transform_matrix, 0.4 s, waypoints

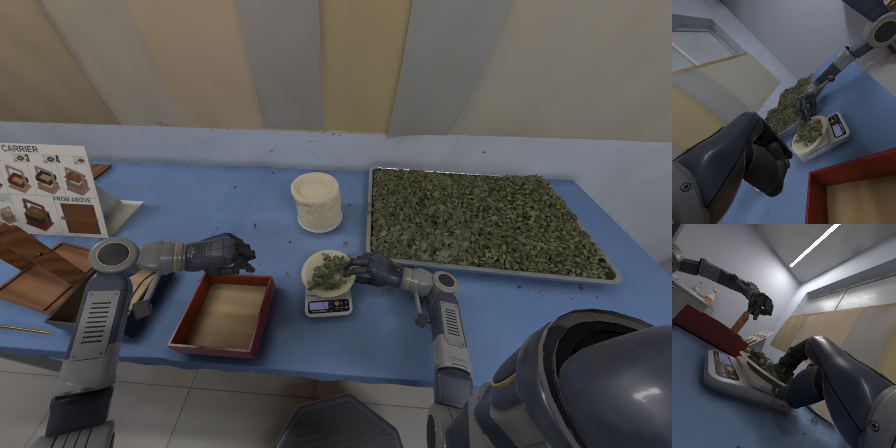R 439 -129 803, 39 74 -55, 25 49 84, 15, tips 15 32 124, 24 61 126, 6 63 125, -10 40 66, -22 39 60. L 452 119 899, 15 -49 -86, 1 87 -50, 0, tips 21 -44 80, 17 -47 124, 6 -43 75, -10 -40 66, -22 -38 60. Base. Head -12 47. Camera 111 -16 1382, 67 -14 -73, -21 -98 0
right matrix: -0.886 0.254 0.388 0.439 0.464 0.486 0.741 -0.129 0.000 0.837 -0.548 0.803; gripper: 0.015; thumb: 0.015 0.032 0.124; index: 0.024 0.061 0.126; middle: 0.006 0.063 0.125; ring: -0.010 0.040 0.066; little: -0.022 0.039 0.060
left matrix: -0.988 0.007 0.153 0.452 -0.070 0.869 -0.490 0.119 -0.136 -0.495 -0.858 0.899; gripper: 0.000; thumb: 0.021 -0.044 0.080; index: 0.017 -0.047 0.124; middle: 0.006 -0.043 0.075; ring: -0.010 -0.040 0.066; little: -0.022 -0.038 0.060
base: 0.000 0.000 0.000
head: -0.209 0.819

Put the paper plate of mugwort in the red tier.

right matrix: -0.886 0.254 0.388 0.439 0.464 0.486 0.741 -0.131 -0.001 0.836 -0.548 0.802; gripper: 0.000; thumb: 0.015 0.039 0.124; index: 0.024 0.051 0.126; middle: 0.006 0.053 0.126; ring: -0.010 0.040 0.067; little: -0.021 0.039 0.060
left thumb: 0.022 -0.044 0.080; index: 0.017 -0.047 0.125; middle: 0.006 -0.043 0.074
